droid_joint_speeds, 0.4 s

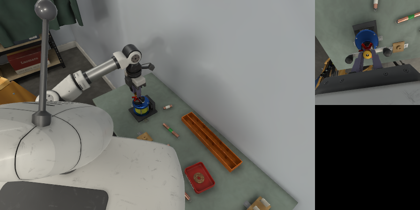R joints -55 105 74 105 71 101 -7, 700 0 156, 1 0 -100, -73 -69 0, 24. Torso joints 563. Camera 28 -186 826, 67 8 -74, 11 -99 -1

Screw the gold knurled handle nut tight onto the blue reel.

[0.01, -0.03, -0.01, 0.00, 0.01, 0.02, 2.02, 1.00, 0.001]
